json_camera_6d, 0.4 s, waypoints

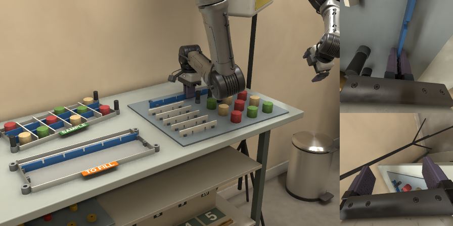R 561 -180 1557, -6 33 94, 23 92 -31, 94. L 80 -78 1657, 0 91 42, -54 -35 76, 4. Base. Camera 644, 0 -91 -42
{"right": {"position": [0.561, -0.180, 1.557], "rotation": [0.972, -0.193, 0.135, 0.227, 0.924, -0.309], "gripper": 0.094}, "left": {"position": [0.080, -0.078, 1.657], "rotation": [-0.841, 0.227, -0.490, -0.540, -0.354, 0.763], "gripper": 0.004}, "base": [0.000, 0.000, 0.000]}

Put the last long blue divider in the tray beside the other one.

{"right": {"position": [0.561, -0.180, 1.557], "rotation": [0.972, -0.193, 0.135, 0.226, 0.924, -0.309], "gripper": 0.094}, "left": {"position": [0.072, -0.112, 1.627], "rotation": [-0.842, 0.227, -0.490, -0.540, -0.354, 0.764], "gripper": 0.000}, "base": [0.000, 0.000, 0.000]}
